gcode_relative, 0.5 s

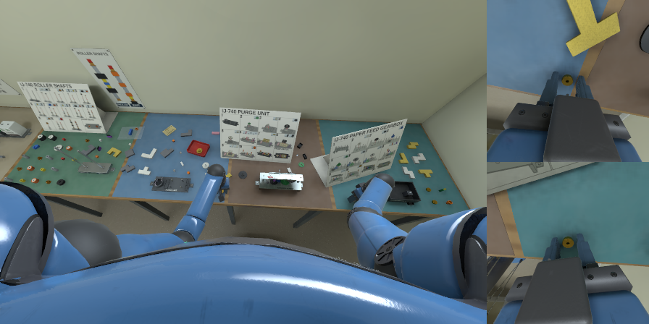R 417 -568 816, 0 0 -100, 28 -96 0, 35. L 432 136 817, 0 0 -100, 7 -100 0, 36. Base. Camera 96 3 1726, 50 2 -87, 5 -100 0

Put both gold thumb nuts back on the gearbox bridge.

T1 G91 G1 X-0.3 Y0.5 Z0.3 A0.0 B0.0 C0.0 S0.2
T2 G91 G1 X-0.2 Y0.4 Z0.0 A0.0 B0.0 C0.0 S0.5
